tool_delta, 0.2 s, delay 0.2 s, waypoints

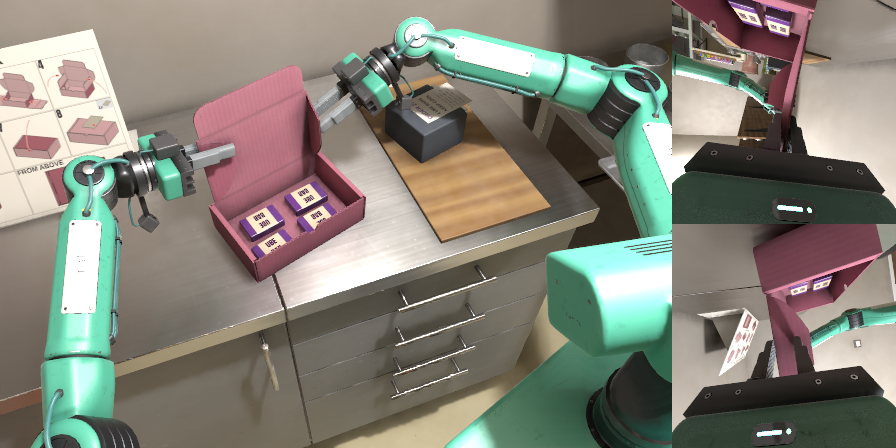R -55 629 771, -80 41 -44, 48 0 -87, 27. L -204 605 676, 83 16 53, -54 0 84, 9. Base. Camera 786, -3 76 64, 100 4 0

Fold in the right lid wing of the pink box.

R432510497496517498499 L503497526502502500491 B500500500
